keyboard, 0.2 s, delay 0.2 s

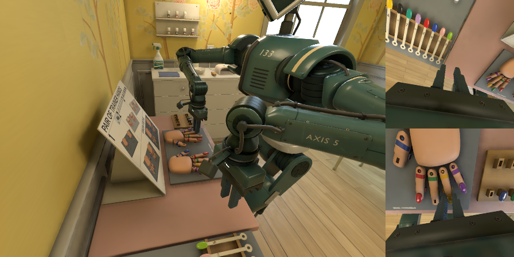R 38 452 773, 0 100 1, -43 -1 90, 12. L 100 345 285, 0 100 1, -43 -1 90, 21. Base. Camera 488, 2 50 87, 100 -4 0

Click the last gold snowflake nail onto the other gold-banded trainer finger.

R> r10 x12
